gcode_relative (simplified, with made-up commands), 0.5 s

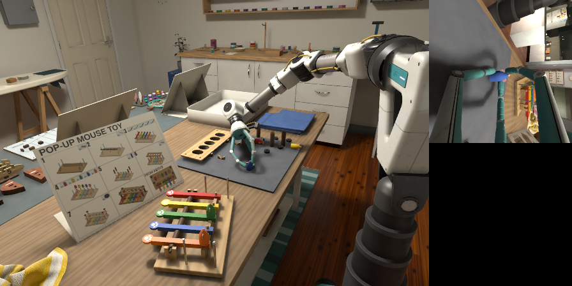R 423 -292 39, -38 78 -50, 44 63 64, 28, tips 0 -21 199, 17 10 199, -18 11 200. Base. Camera 313 690 612, 23 -87 -44, -97 -23 -4

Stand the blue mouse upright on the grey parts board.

G91 G1 X0.0 Y0.0 Z0.0 A0.0 B0.0 C0.0 S36.4
M100 (thumb) 0.0 -4.4 0.1
M100 (index) 4.9 2.3 0.1
M100 (middle) -6.7 3.8 0.2
